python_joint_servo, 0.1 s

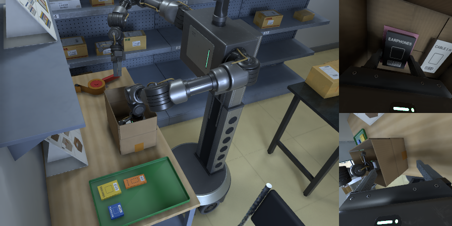R joints 105 65 -118 124 -39 5 -26, 464 -265 240, 21 55 -81, -4 -82 -57, 110. L joints 84 -3 -122 85 -58 -4 -4, 462 18 35, 0 0 -100, -5 -100 0, 70. Torso joints 818. Base. Camera 807 938 1123, -36 -63 -68, -89 45 6
right.servo_j([1.827, 1.131, -2.061, 2.158, -0.679, 0.088, -0.460])
right.gripper.move(0.110)
left.servo_j([1.458, -0.049, -2.122, 1.491, -1.019, -0.067, -0.064])
left.gripper.move(0.070)
torso.move(0.818)
base.move(0.000, 0.000, 0.000)

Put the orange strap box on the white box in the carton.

right.servo_j([1.829, 1.133, -2.060, 2.160, -0.680, 0.088, -0.459])
left.servo_j([1.527, -0.037, -2.096, 1.565, -1.047, -0.038, -0.013])
